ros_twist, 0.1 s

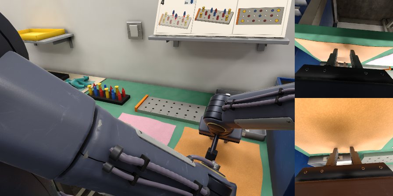R 519 -42 20, 57 0 -82, 0 100 0, 33. L 333 -36 21, 65 0 -76, 0 100 0, 35. Base. Camera 12 -51 451, 77 40 -49, 43 -90 -7

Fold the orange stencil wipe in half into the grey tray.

right_twist: {linear: {x: 0.000, y: 0.001, z: -0.012}, angular: {x: 0.00, y: 0.00, z: 0.00}}
right_gripper: {position: 0.033}
left_twist: {linear: {x: -0.001, y: 0.000, z: -0.011}, angular: {x: 0.00, y: 0.00, z: 0.00}}
left_gripper: {position: 0.035}
cmd_vel: {linear: {x: 0.000, y: 0.000}, angular: {z: 0.00}}
